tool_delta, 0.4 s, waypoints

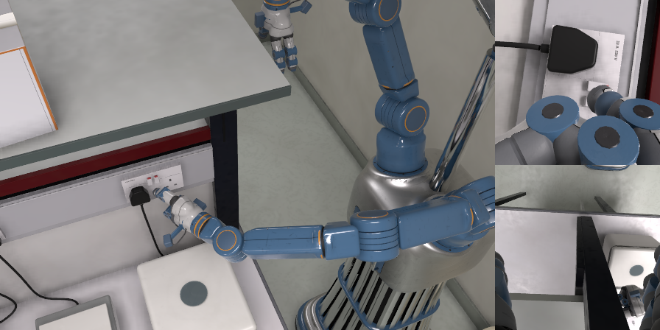R 66 707 997, 0 100 0, 36 0 -93, 115, tips 0 -72 116, 15 70 117, -15 70 117. L -201 959 731, -77 7 63, -16 -98 -9, 0, tips 0 20 119, 15 11 51, -15 12 50. Camera 2248, 0 75 66, 100 0 0

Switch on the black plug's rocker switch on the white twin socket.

R500500500 L497494520500500500502t500500500i500485483m500481481
